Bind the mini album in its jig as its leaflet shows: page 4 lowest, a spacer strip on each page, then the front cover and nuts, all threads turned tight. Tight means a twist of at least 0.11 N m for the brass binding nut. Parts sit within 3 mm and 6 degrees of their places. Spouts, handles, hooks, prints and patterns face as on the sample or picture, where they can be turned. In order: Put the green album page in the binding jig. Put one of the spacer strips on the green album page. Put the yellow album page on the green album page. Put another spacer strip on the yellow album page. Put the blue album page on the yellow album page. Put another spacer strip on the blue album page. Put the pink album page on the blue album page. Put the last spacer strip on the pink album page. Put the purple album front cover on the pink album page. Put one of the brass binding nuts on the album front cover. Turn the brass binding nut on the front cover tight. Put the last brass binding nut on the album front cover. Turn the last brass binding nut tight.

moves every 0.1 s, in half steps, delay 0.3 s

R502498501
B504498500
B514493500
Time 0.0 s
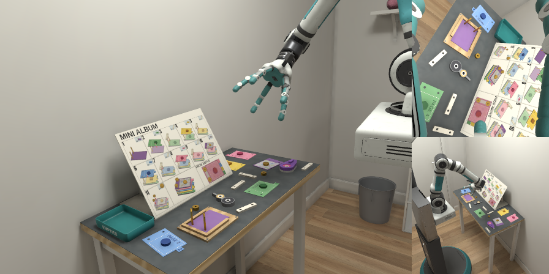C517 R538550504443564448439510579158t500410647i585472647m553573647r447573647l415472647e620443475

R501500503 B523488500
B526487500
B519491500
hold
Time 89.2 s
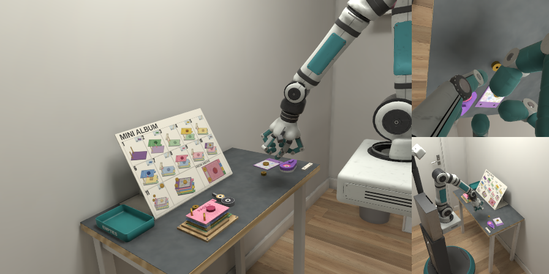C517 R559606529481596523479474594019t500500646i526491608m516521608r484522608l475491608e626473470

R583532576497502490500
R566558564496502492500
R544578543496500494500
R525582526495500496500
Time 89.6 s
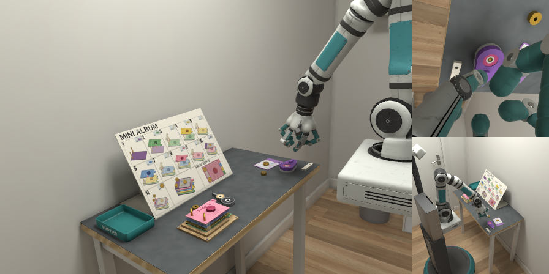C517 R580607547488597522478475594019t500500646i526491608m516521608r484522608l475491608e623473476

R511568510
R505546504
R502522501
hold
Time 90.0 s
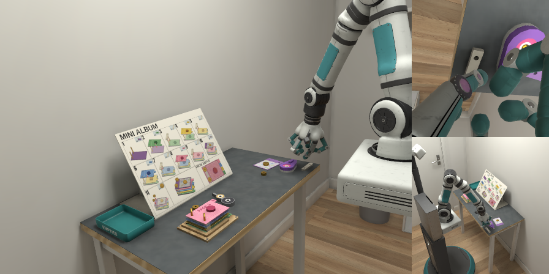C517 R588623555491598518478480596019t500500646i526491608m516521608r484522608l475491608e615477495

hold
hold
hold
hold
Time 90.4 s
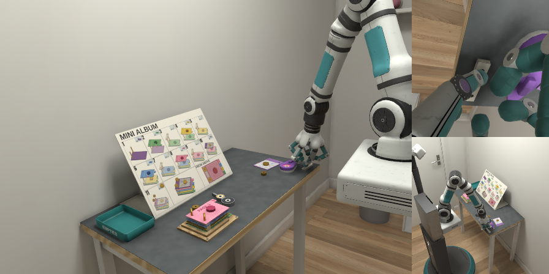C517 R588628556492598519478480595019t500500646i526491608m516521608r484522608l475491608e614478497

R501500498
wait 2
R500500500
hold
R500500500
R499506502498500499500
R501514504
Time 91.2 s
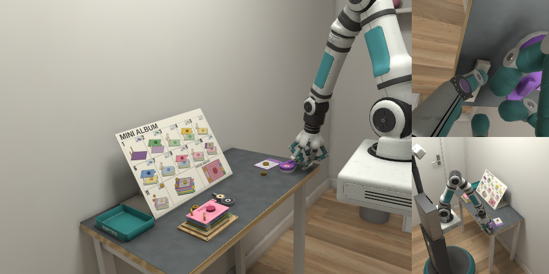C517 R588628556492598519478480595019t500500646i526491608m516521608r484522608l475491608e614478498

R501514503
R502510501
R500508500
Rt500497502
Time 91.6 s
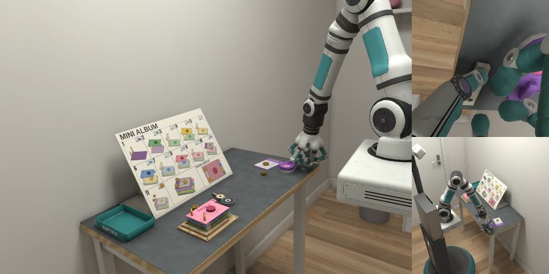C517 R588630556492598518478481596020t500501646i526491608m516521608r484522608l475491608e613479500

hold
R501504503500498500500t500495503
Rt500494504
Rt500493504
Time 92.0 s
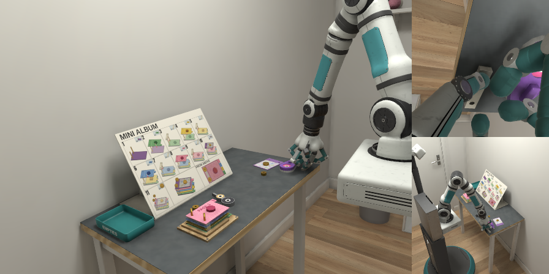C517 R588631556492598518478481596022t500504644i526491608m516521608r484522608l475491608e612480501

R500504500
Rt500492504
Rt500491505
Rt500490505
Rt500490506
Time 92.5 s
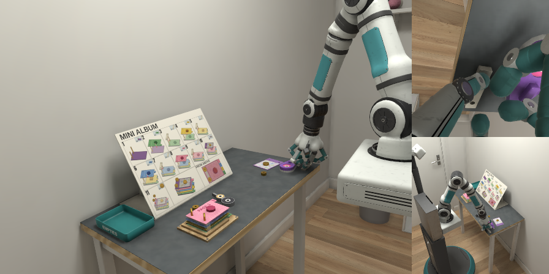C517 R588631556492598518477481595021t500503645i526491608m516521608r484522608l475491608e613480501

Rt500489506
hold
Rt500490505
Rt500489505
hold
Rt500488505
Rt500486506
Rt500486507
R499506496t500487506
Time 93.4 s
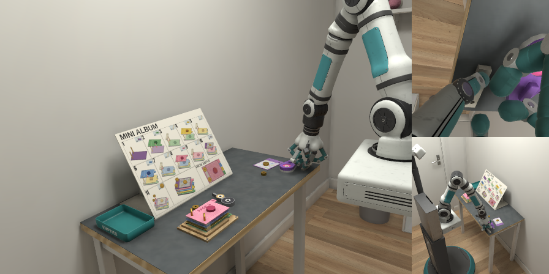C517 R588630556492598518477480595021t500502645i526491608m516521608r484522608l475491608e613480501

R497506490t500488506
R493506485t500487507
R487506476t500488506
R483506471t500486507
R479508465
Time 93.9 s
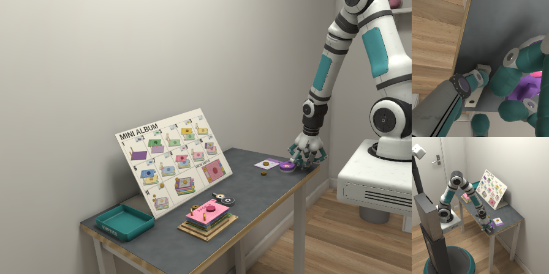C517 R587630555492598518477480595020t500501645i526491608m516521608r484522608l475491608e612479500

R477506462498500499500t500485507
R476506460
R475506462496500499500t500485507
R475508462t500485507
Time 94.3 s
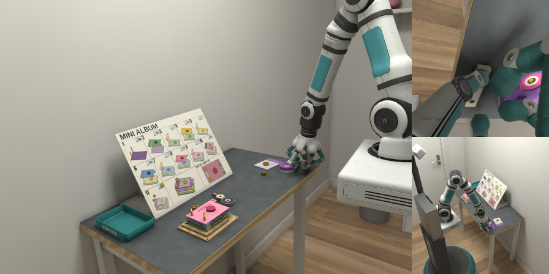C517 R583630549492598519477480595020t500501646i526491608m516521608r484522608l475491608e611479497

R475508462494500498500t500485507
R475506462492500499500t500484507
R475506462492500499500
R475508462492500497500t500484507
